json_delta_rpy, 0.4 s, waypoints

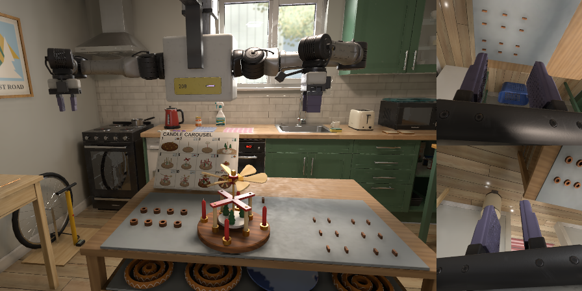R 340 -430 1287, 1 0 -100, -48 87 0, 28. L 340 430 1289, 3 0 -100, -100 -6 -3, 52. Base. Camera 1160 301 1360, -95 -19 -23, -19 98 -1

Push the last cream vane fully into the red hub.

{"done": true}
